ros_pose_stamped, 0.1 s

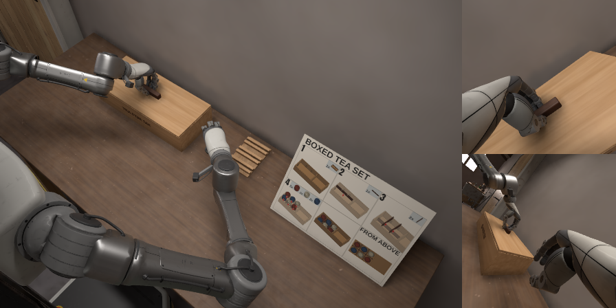R 634 -98 148, 37 45 -81, 52 62 59, 30, tips 15 28 134, 25 74 135, 6 74 135, -11 74 132. L 692 248 114, 3 -5 -100, -100 3 -3, 12, tips 17 -38 133, 23 -66 135, 6 -66 134, -11 -66 131. Base. Camera 32 -694 1300, 43 36 -83, 62 -78 -2
right_pose: {position: {x: 0.6341, y: -0.0976, z: 0.1481}, orientation: {x: 0.326, y: 0.894, z: 0.290, w: 0.104}}
right_gripper: {position: 0.0297}
right_thumb: {thumb_x: 0.0148, thumb_y: 0.0279, thumb_z: 0.1341}
right_index: {index_x: 0.0251, index_y: 0.0735, index_z: 0.1351}
right_middle: {middle_x: 0.0062, middle_y: 0.0740, middle_z: 0.1349}
right_ring: {ring_x: -0.0113, ring_y: 0.0740, ring_z: 0.1316}
left_pose: {position: {x: 0.6919, y: 0.2485, z: 0.1137}, orientation: {x: 0.694, y: -0.719, z: 0.029, w: 0.006}}
left_gripper: {position: 0.0118}
left_thumb: {thumb_x: 0.0166, thumb_y: -0.0381, thumb_z: 0.1326}
left_index: {index_x: 0.0234, index_y: -0.0662, index_z: 0.1346}
left_middle: {middle_x: 0.0062, middle_y: -0.0661, middle_z: 0.1343}
left_ring: {ring_x: -0.0113, ring_y: -0.0655, ring_z: 0.1313}
base: {forward: 0.0000, left: 0.0000, turn_left: 0.000}

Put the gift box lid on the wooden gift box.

right_pose: {position: {x: 0.6341, y: -0.0977, z: 0.1480}, orientation: {x: 0.326, y: 0.894, z: 0.289, w: 0.104}}
right_gripper: {position: 0.0295}
right_thumb: {thumb_x: 0.0149, thumb_y: 0.0283, thumb_z: 0.1340}
right_index: {index_x: 0.0251, index_y: 0.0731, index_z: 0.1350}
right_middle: {middle_x: 0.0061, middle_y: 0.0733, middle_z: 0.1347}
right_ring: {ring_x: -0.0113, ring_y: 0.0736, ring_z: 0.1316}
left_pose: {position: {x: 0.6914, y: 0.2487, z: 0.1099}, orientation: {x: 0.694, y: -0.719, z: 0.029, w: 0.006}}
left_gripper: {position: 0.0000}
left_thumb: {thumb_x: 0.0187, thumb_y: -0.0701, thumb_z: 0.1166}
left_index: {index_x: 0.0221, index_y: -0.0475, index_z: 0.1273}
left_middle: {middle_x: 0.0062, middle_y: -0.0571, middle_z: 0.1309}
left_ring: {ring_x: -0.0112, ring_y: -0.0604, ring_z: 0.1295}
